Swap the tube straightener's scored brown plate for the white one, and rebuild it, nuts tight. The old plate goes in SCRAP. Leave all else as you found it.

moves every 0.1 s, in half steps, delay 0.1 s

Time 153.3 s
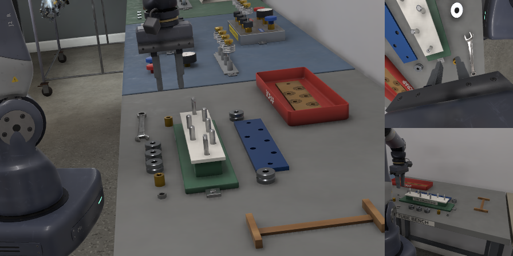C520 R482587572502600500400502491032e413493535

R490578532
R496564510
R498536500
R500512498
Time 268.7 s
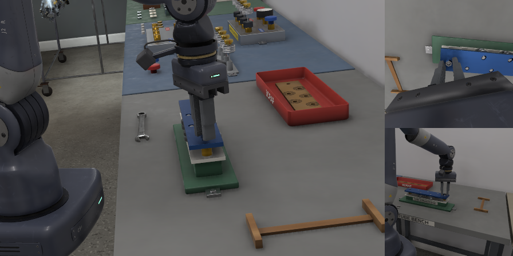C520 R499591505501600499445501584019e426494528

R500500500500392500500
R500500500498392500500
R498498498498394500500
R498498498500392500500
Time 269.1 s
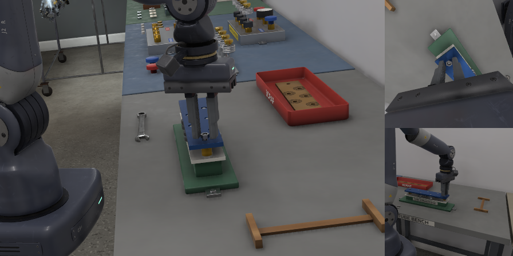C520 R499591505501600499402501519019e426494528

R500500500500398500500
R500500500500438500500
hold
hold
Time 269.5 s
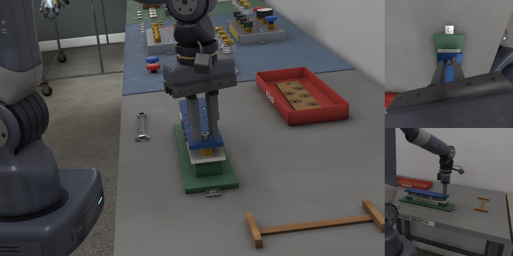C520 R499591505501600500408501462019e426494528

R500500500500500500481
hold
hold
hold
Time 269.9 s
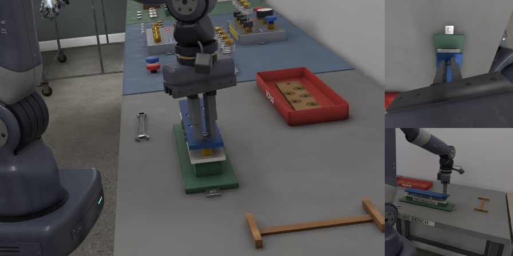C520 R499591505501600500408501461012e426494528

hold
hold
R500500500500544498500
R500500500500590498500
R500500500500608500500
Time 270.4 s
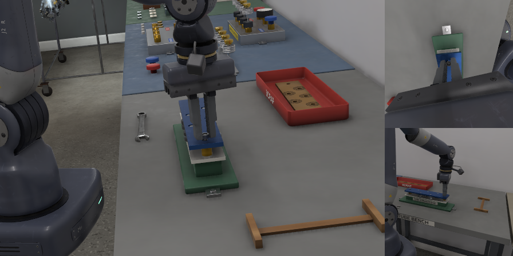C520 R499591505502600500402501483012e426494528

R500500500502608500500
R500500500502608500500
R500500500502608500500
R500500500500606500500
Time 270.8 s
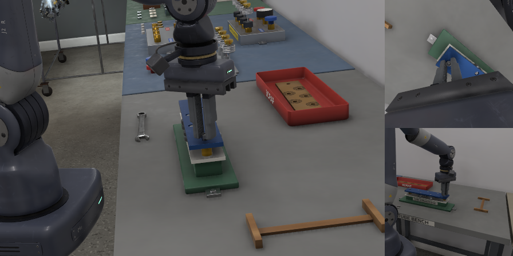C520 R499591505501600500419501559012e426494528

R500500500500608500500
R500500500502608498500
R500500500502608498500
R500500500502608500500
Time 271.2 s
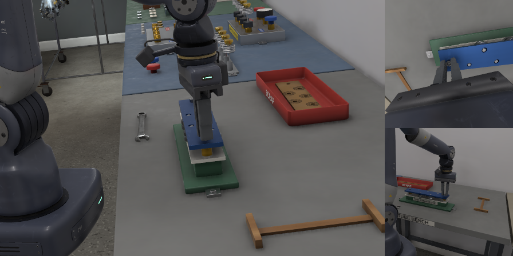C520 R499591505502600500487501599012e426494528

R500500500502606500500
R500500500502608500500
R500500500502606500500
R500500500502608500500
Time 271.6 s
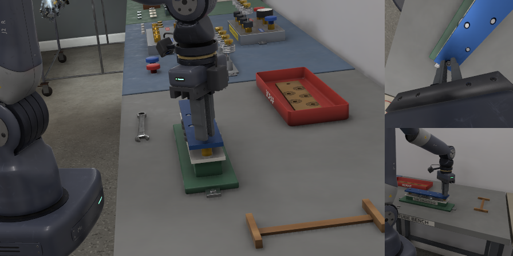C520 R499591505501600500562500578012e426494528

R500500500500608498500
R500500500500608498500
R500500500502608500500
R500500500502610500500
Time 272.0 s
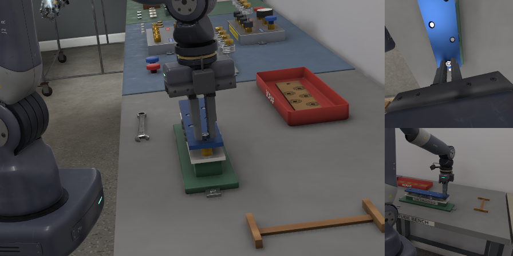C520 R499591505501600499600499509012e426494528

R500500500502606498500
R500500500500606498500
R500500500500608500500
R500500500502608500500
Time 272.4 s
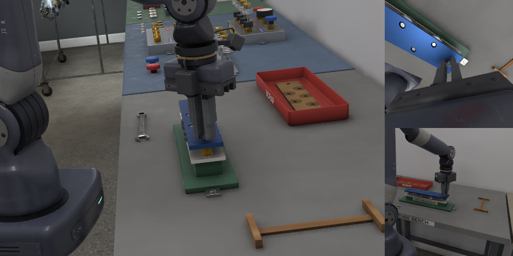C520 R499591505501600499576499435012e426494528

R500500500502608498500
R500500500500608500500
R500500500500600500510
R500500500500564500507
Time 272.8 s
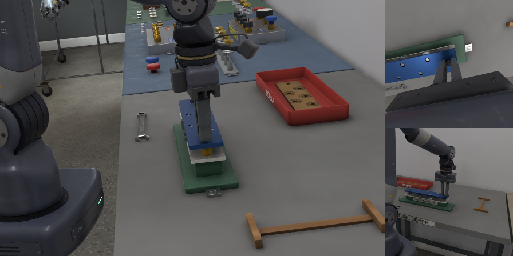C520 R499592505501600499506499400013e426494528

R500498500500522500500
hold
hold
hold
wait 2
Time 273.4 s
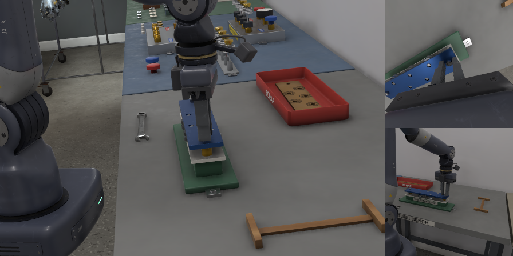C520 R499591505501600499488500401019e426494528

R498500498
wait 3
R498498500500456500500
R498498500500410500500
R498500500500394500500
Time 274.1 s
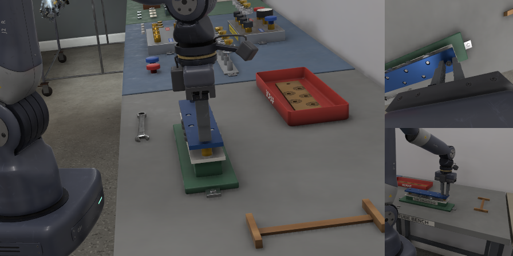C520 R499591505501600499510499400019e426494528

R500500500500394500500
R500500500500392500500
R500500500500390500500
R498500498500392500500
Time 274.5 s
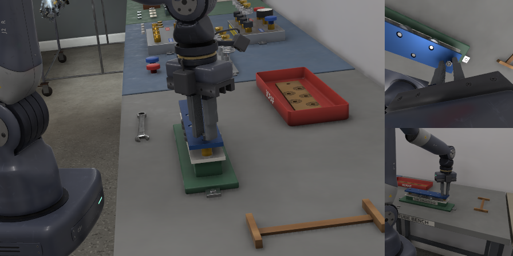C520 R499591505501600500578499437019e426494528

R498498498498392500500
R500498500498392500500
R500500500500392500500
R498500500500392500500
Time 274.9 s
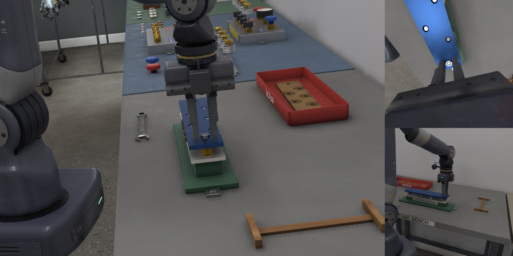C520 R499591505501600499599499514019e426494528

R498500500500392500500
R500500500500392500500
R500500498500394500500
R498498498498392500500
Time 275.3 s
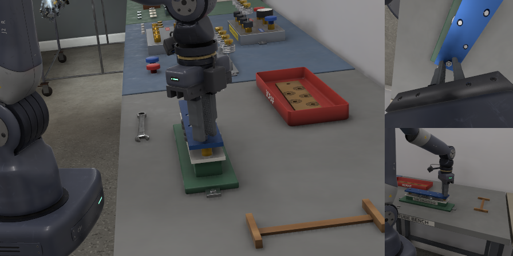C520 R499592505501600500559499581019e426494528

R498498500498392500500
R500500500500390500500
R500500500500392500500
R500500500498392500500
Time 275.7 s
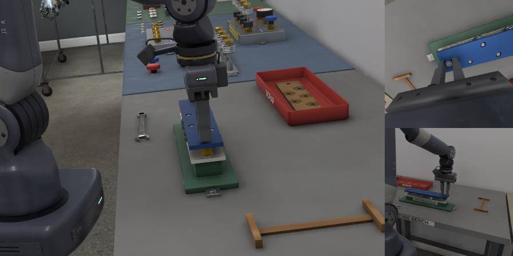C520 R499591505501600500482500598019e426494528

R498498500498392500500
R498500500500392500500
R498500498500392500500
R500500498498392500500
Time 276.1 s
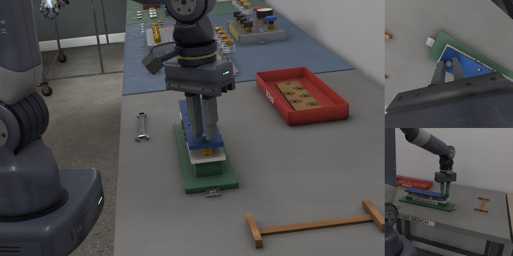C520 R499591505501600500417501555019e426494528

R500498500498394500500
R500498500500392500500
R498500500500400500500
R498500500500438500500
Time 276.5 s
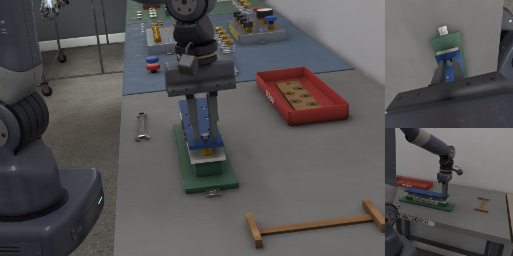C520 R499591505501600500402501479019e426494528

R500500500500476500500
hold
R500500498500500500481
hold
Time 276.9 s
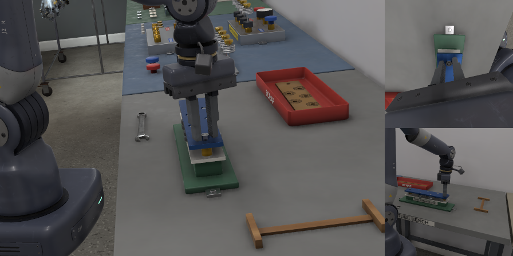C520 R499592505501600500408501461019e426494528

R498498500
hold
hold
hold
R498498500500546500500
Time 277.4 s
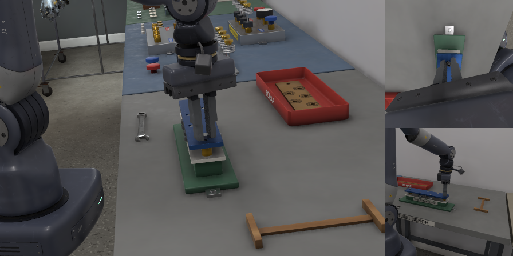C520 R499592505501600500408501461012e426494528

R498498500500590500500
R498498500502606498500
R500498500502608498500
R500498500502610500500
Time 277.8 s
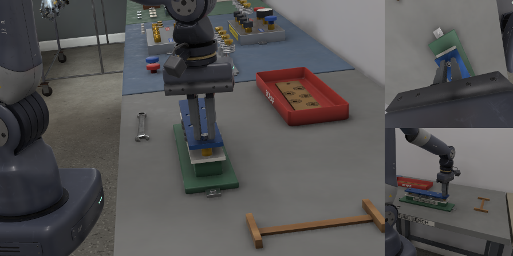C520 R499592505502600500403502523012e426494528

R500498500502606500500
R500498500500606500500
R500498500500608500500
R500498500502608500500
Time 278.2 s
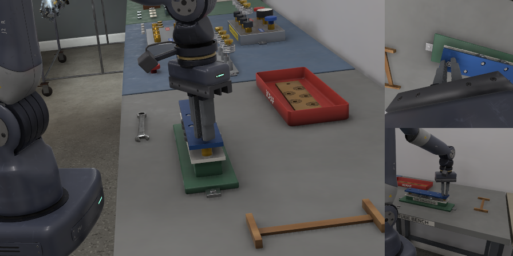C520 R499592505501600499449501586012e426494528

R500498500502608498500
R500498500502608498500
R500498500502606500500
R500498498502608500500
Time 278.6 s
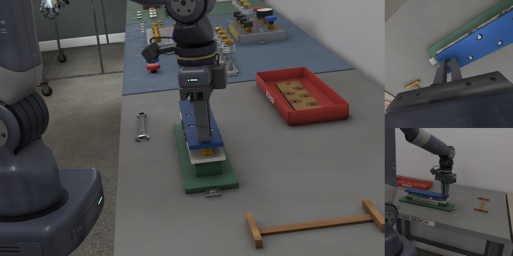C520 R499592505502600500526500596012e426494528

R500498498500608500500
R500498498500608500500
R500498498500608500500
R500498498500608498500
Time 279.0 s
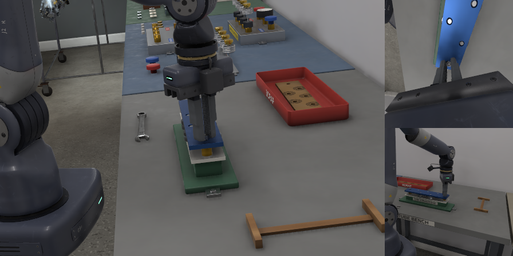C520 R499592505501600500588499548012e426494528

R500498498500608498500
R500498498502606500500
R500498498502608500500
R498498498500608500500
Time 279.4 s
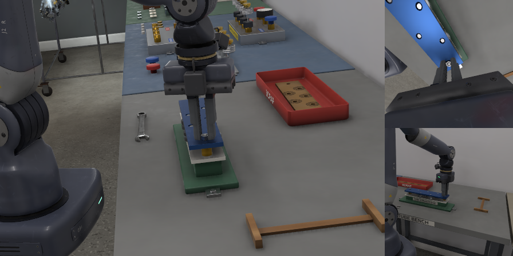C520 R499592505501600500595499470012e426494528

R498498498500606500500
R498498498500606500500
R498498498500608500500
R498498498500608500500
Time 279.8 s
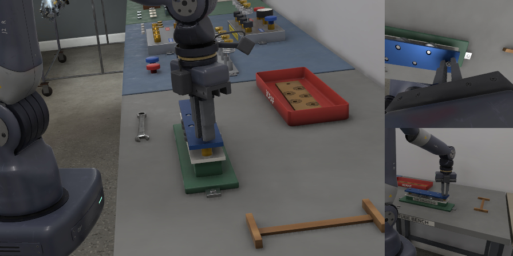C520 R499592505501600500544499410012e426494528

R498498498500600500510
R498498498500564500507
hold
hold
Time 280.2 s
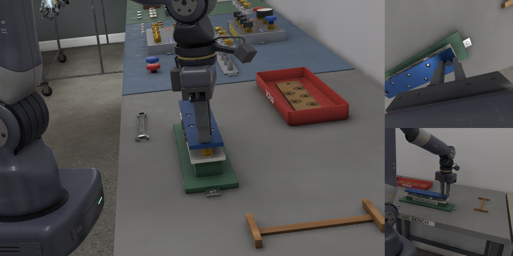C520 R499592505501600500487500401022e426494528

R500500500500500500500
hold
hold
R498500500
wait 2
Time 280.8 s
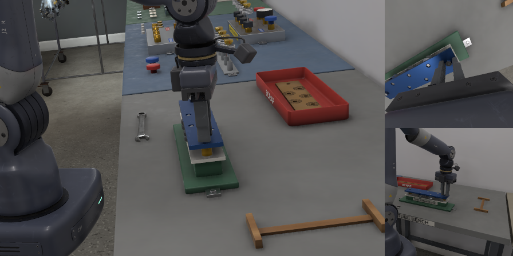C520 R499592505501600500487500401019e426494528

hold
R500498500500456500500
R500498500500410500500
R498500500500394500500
R498500500500392500500
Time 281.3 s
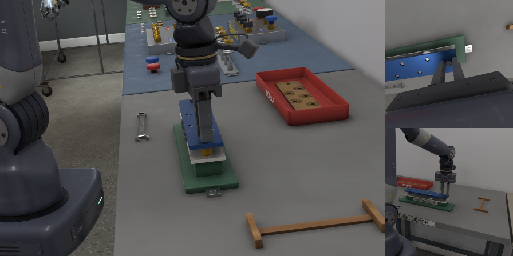C520 R499592505501600500529499404019e426494528

R500500500500390500500
R500500500498392500500
R498500498498394500500
R498498498500392500500
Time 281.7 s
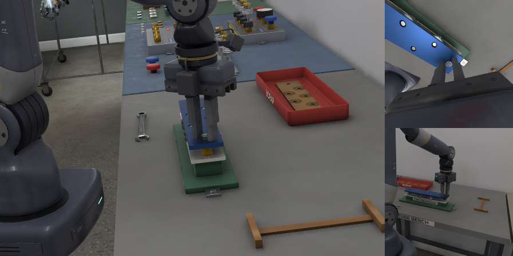C520 R499592505501600499589499455019e426494528

R500498500500392500500
R500500500500392500500
R498500500500392500500
R498500498500392500500
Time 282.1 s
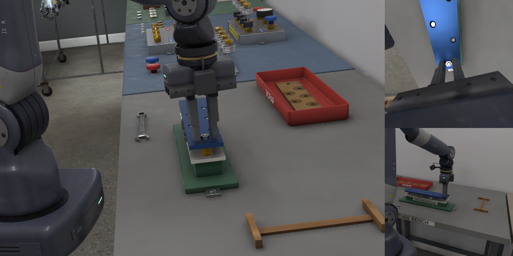C520 R499592505501600500594499533019e426494528

R500498500498392500500
R500498500498392500500
R500500500500392500500
R498500498500392500500
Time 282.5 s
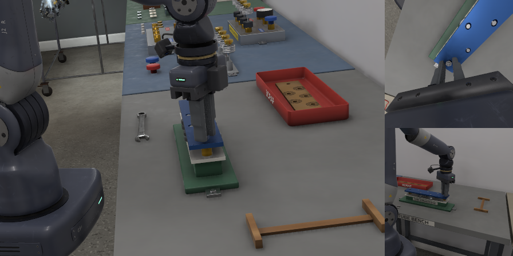C520 R499592505502600499541500591019e426494528

R498500498500392500500
R498498500498392500500
R500500500498392500500
R500500500500394500500
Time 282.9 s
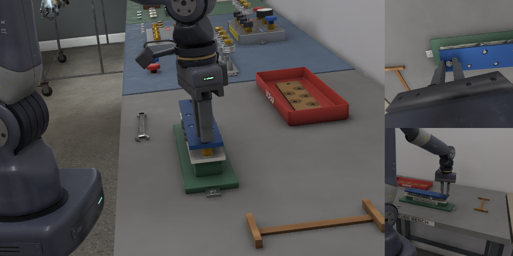C520 R499592505502600499463501593019e426494528

R500500500500392500500
R498498500498394500500
R498498500498392500500
R500500500500390500500
